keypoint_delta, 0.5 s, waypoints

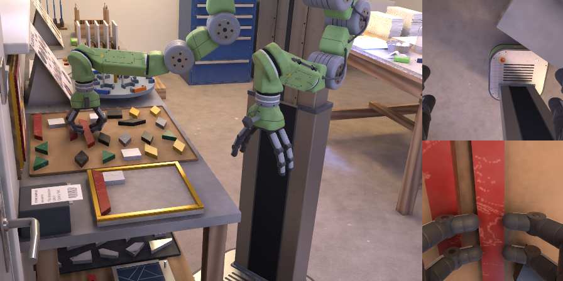R -390 668 1569, 0 100 0, 94 0 34, 20, tips 18 -19 130, 18 17 130, -18 17 130, -18 -19 131. L 155 544 1153, 0 100 0, -76 0 65, 126, tips 18 74 147, 18 -74 147, -18 -74 147, -18 74 147. Base. Camera 682, 2 40 92, 100 -5 0

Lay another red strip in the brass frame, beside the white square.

R509463486513501507486501493t500505497i500491495m500490495r500511494 L500500500499500500499500500 B500500500
